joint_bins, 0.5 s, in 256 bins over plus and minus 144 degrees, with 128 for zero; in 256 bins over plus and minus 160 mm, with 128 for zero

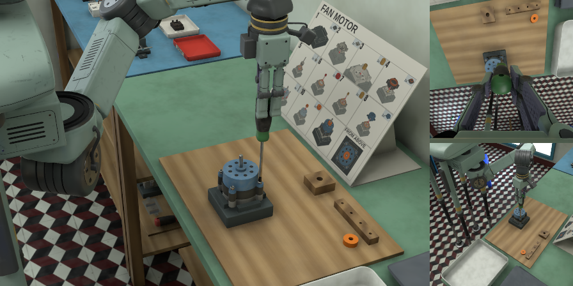R joints -56 112 58 108 57 111 -56, 601 -31 274, 0 0 -100, -15 -99 0, 31. Torso joints 601. Base. Camera 122 -944 864, 32 77 -55, 92 -38 0

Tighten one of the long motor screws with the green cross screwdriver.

128 128 128 128 128 128 184 47 128 128 128 128
